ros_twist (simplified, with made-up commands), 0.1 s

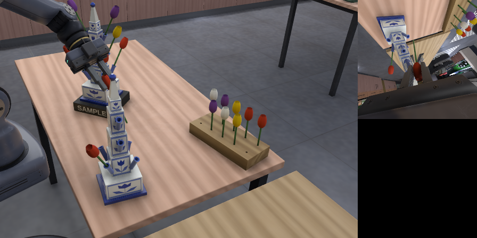R 345 -144 291, 10 -76 -64, 98 -2 18, 21. Base. Camera -129 -887 759, 59 58 -56, 72 -70 3

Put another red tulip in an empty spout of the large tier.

twist: {linear: {x: -0.204, y: 0.080, z: -0.034}, angular: {x: -0.14, y: -0.18, z: -0.23}}
gripper: {position: 0.020}
cmd_vel: {linear: {x: 0.000, y: 0.000}, angular: {z: 0.00}}
